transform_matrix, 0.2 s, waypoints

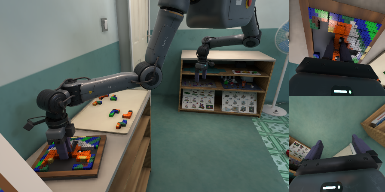R 267 -379 29, 0 0 -100, 0 100 0, 94. L 177 698 33, 0 0 -100, 76 -66 0, 24. Base. Camera -403 839 481, 67 -62 -40, -69 -72 -2
right matrix: -1.000 0.000 0.000 0.267 0.000 1.000 -0.001 -0.379 0.000 -0.001 -1.000 0.029; gripper: 0.094
left matrix: 0.655 0.756 0.001 0.177 0.756 -0.655 0.004 0.698 0.004 -0.001 -1.000 0.033; gripper: 0.024
base: 0.000 0.000 0.000

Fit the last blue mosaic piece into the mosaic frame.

right matrix: -1.000 0.000 0.000 0.266 0.000 1.000 0.000 -0.379 0.000 0.000 -1.000 0.029
left matrix: 0.662 0.750 0.001 0.177 0.750 -0.662 0.004 0.697 0.004 -0.001 -1.000 0.051; gripper: 0.031
